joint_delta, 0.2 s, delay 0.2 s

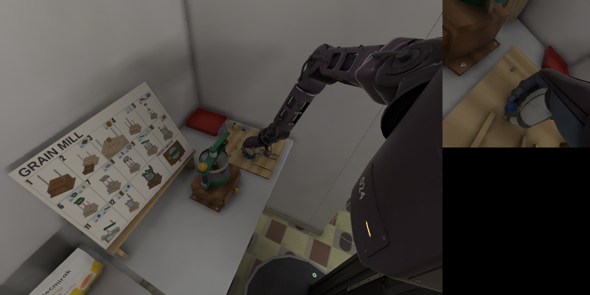R joints 41 67 -111 81 -32 -26 140, 344 -416 22, 0 0 -100, 98 -21 0, 14, tips 12 25 105, 20 50 106, 6 52 106, -8 34 55, -18 33 50. Torso joints 853. Base. Camera 262 182 742, 22 -63 -74, -96 -29 -4

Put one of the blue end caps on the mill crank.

R516516493524519497477486t501512497i499497498m500495498r500500497l501500497 B500500500
